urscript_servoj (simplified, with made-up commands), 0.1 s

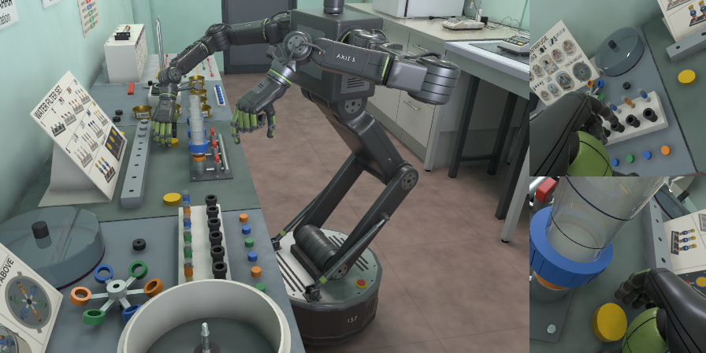R joints 73 55 -94 87 104 -40 -39, 510 -232 800, 0 0 -100, 50 86 0, 71, tips 15 4 124, 21 89 125, 4 89 126, -12 89 122, -27 91 108. L joints 97 80 -84 123 72 -73 45, 439 328 1013, -1 0 -100, -100 1 1, 46, tips 15 -5 124, 15 -88 125, 6 -44 74, -10 -40 66, -21 -38 59. Torso joints 391. Base. Camera 822 1194 1409, -38 -80 -47, -90 43 1
right: servoj([1.2730, 0.9621, -1.6344, 1.5265, 1.8156, -0.7057, -0.6846])
right: rq_move(67)
right: set_thumb([0.015, 0.004, 0.124])
right: set_index([0.021, 0.089, 0.125])
right: set_middle([0.004, 0.089, 0.126])
right: set_ring([-0.012, 0.089, 0.122])
right: set_little([-0.027, 0.091, 0.108])
left: servoj([1.6874, 1.4045, -1.4741, 2.1539, 1.2628, -1.2688, 0.7847])
left: rq_move(133)
left: set_thumb([0.015, -0.005, 0.124])
left: set_index([0.015, -0.088, 0.125])
left: set_middle([0.006, -0.044, 0.074])
left: set_ring([-0.010, -0.040, 0.066])
left: set_little([-0.021, -0.038, 0.059])
set_torso([0.391])
set_base([0.000, 0.000, 0.0000])

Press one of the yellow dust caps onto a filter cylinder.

right: servoj([1.2644, 0.9615, -1.6338, 1.5232, 1.8134, -0.6984, -0.6904])
right: set_thumb([0.015, 0.003, 0.124])
right: set_little([-0.027, 0.092, 0.108])
left: set_middle([0.006, -0.043, 0.074])
set_base([0.000, 0.000, -0.0001])
